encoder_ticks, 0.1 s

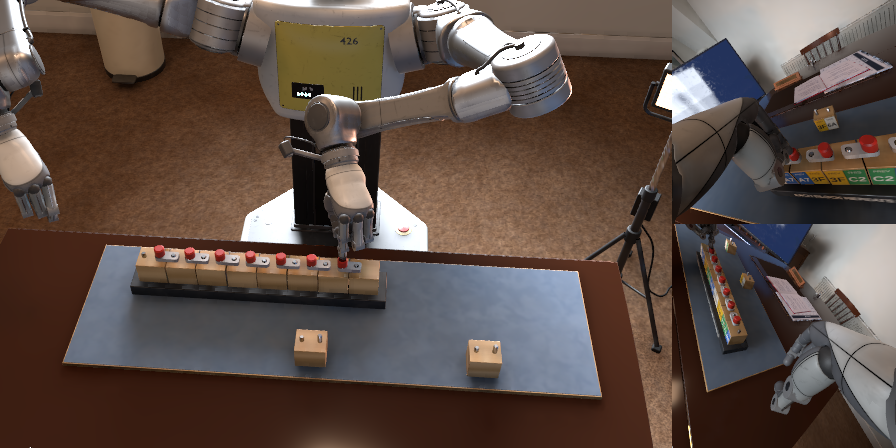R joints 113 103 -106 111 121 -53 -18, 559 -449 182, 0 0 -100, 76 65 0, 16, tips 16 28 123, 17 74 124, 6 47 80, -11 43 71. L joints 109 44 -102 140 54 -99 147, 553 58 113, 30 2 -95, -87 -41 -28, 0, tips 22 -47 87, 19 -51 134, 7 -47 80, -11 -43 72. Torso joints 502. Base. Camera 1442 102 1116, -69 -5 -72, -7 100 1
3337,3223,845,3311,3420,1442,1839,16,16,28,123,17,74,124,6,47,80,-11,43,71,3283,2547,884,3638,2661,920,3720,0,22,-47,87,19,-51,134,7,-47,80,-11,-43,72,502,0,0,2048

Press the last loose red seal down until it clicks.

3335,3218,844,3306,3421,1444,1838,16,16,28,122,17,73,123,6,47,80,-10,43,71,3258,2534,866,3630,2633,921,3728,0,23,-47,87,18,-51,135,7,-47,80,-11,-43,72,502,0,0,2048
